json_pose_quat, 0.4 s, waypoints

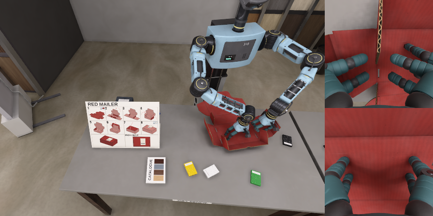R 481 -49 15, 1 0 -100, 0 -100 0, 107, tips 19 -61 131, 19 62 131, -19 62 131, -19 -61 131. L 485 88 50, 0 -11 -99, 0 -99 11, 33, tips 19 24 110, 19 -24 109, -19 -24 110, -19 24 110. Base. Camera 1011 -606 986, -65 10 -75, 16 99 -1
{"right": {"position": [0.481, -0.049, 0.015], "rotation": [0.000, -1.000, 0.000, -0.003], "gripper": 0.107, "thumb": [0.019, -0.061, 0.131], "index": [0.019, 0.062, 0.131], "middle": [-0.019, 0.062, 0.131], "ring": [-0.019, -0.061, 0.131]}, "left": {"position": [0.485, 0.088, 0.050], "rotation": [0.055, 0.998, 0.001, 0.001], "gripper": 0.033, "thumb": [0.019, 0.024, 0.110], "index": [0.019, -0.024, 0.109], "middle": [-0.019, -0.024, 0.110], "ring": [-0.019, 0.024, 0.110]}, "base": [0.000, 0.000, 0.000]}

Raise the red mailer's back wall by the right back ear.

{"right": {"position": [0.481, -0.050, 0.007], "rotation": [-0.001, -1.000, 0.000, 0.000], "gripper": 0.093, "thumb": [0.019, -0.060, 0.132], "index": [0.019, 0.056, 0.132], "middle": [-0.019, 0.057, 0.133], "ring": [-0.019, -0.060, 0.132]}, "left": {"position": [0.403, 0.095, 0.078], "rotation": [-0.031, 1.000, 0.001, -0.002], "gripper": 0.032, "thumb": [0.019, 0.024, 0.109], "middle": [-0.019, -0.024, 0.109]}, "base": [0.000, 0.000, 0.001]}
